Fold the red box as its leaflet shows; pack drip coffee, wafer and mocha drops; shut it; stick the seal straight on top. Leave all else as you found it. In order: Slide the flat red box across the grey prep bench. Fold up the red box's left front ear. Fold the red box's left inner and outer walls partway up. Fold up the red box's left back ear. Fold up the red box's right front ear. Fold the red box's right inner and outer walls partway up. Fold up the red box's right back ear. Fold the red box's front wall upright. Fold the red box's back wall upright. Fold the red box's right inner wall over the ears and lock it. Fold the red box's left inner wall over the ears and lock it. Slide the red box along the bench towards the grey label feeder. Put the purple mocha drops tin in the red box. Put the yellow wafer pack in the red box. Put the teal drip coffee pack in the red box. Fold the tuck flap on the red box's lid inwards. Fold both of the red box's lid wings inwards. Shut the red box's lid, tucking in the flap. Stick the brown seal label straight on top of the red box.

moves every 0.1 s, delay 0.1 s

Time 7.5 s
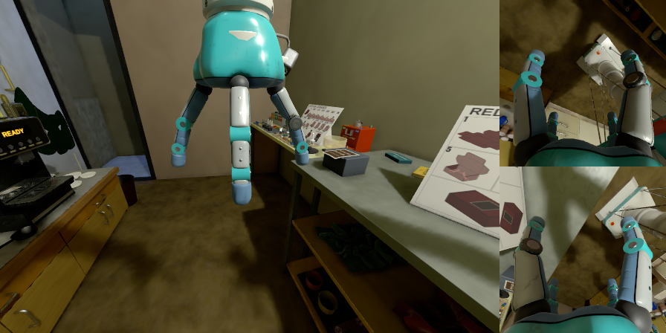C524 R592509288500600500400500495126t500427623i572500623m500572623r428500623e646462240 L498517295501600500600499506126t500573623i573500623m500427623r427500623e426469292 E497524

B428523491
B426520490
L500499499 B425518489
B424516488
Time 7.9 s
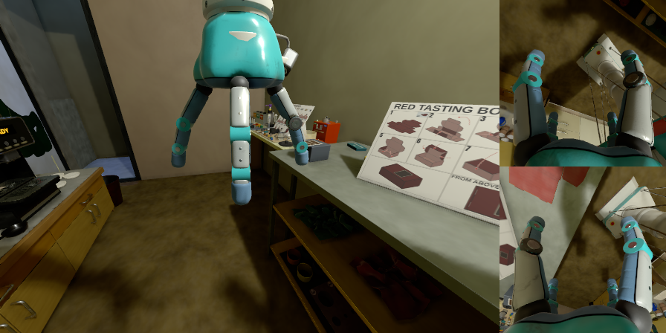C524 R592509288500600500400500495126t500427623i572500623m500572623r428500623e646462240 L499517295501600500600499506126t500573623i573500623m500427623r427500623e426470292 E497524

R501499500 L501499500 B425514488
B427511489
B429509490
B433507491
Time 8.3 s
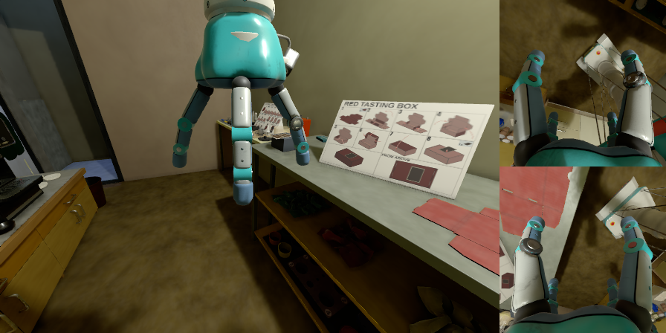C524 R593509288500600500400500495126t500427623i572500623m500572623r428500623e646462240 L499517295501600500600499506126t500573623i573500623m500427623r427500623e426470292 E497524

B438505493
R499499501 B443504493
B449503492
B456502493
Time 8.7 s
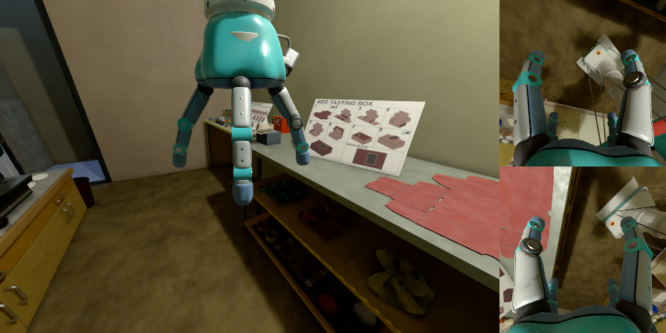C524 R592509288500600500400500495126t500427623i572500623m500572623r428500623e646462240 L499517295501600500600499506126t500573623i573500623m500427623r427500623e426470292 E497524

B464501494
B472501496
B479500498
B487500500
